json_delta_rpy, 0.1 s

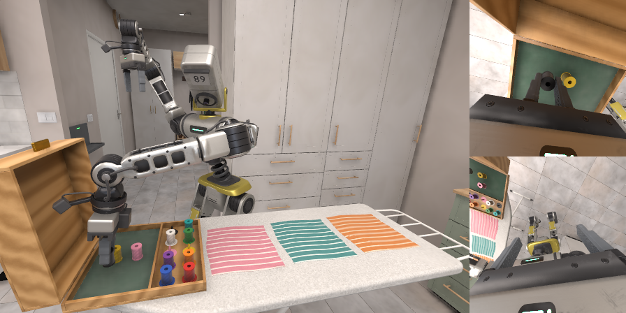R 316 -129 1338, 0 0 -100, 0 -100 0, 110. L 584 242 948, 12 -8 -99, -56 -83 0, 25. Base. Camera 708 748 1310, -72 -64 -26, -67 74 2

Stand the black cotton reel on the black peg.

{"left": {"position": {"x": -4.6, "y": -0.8, "z": 6.7}, "grip": 0.18}}
